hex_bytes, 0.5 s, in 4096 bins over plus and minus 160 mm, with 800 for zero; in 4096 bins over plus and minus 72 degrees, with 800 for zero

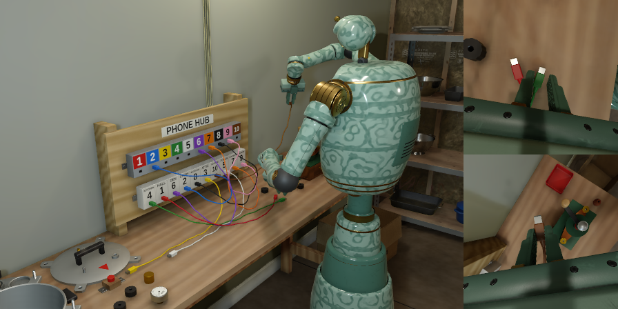R 285 431 2115, -4 91 42, 100 0 9, 14. L 211 768 1767, 32 87 37, 75 1 -67, 22. Base. Camera 818, -1 32 95, 100 2 0

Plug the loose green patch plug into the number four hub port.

800800800800800800FF973A8029327F680E80CCC0800800800
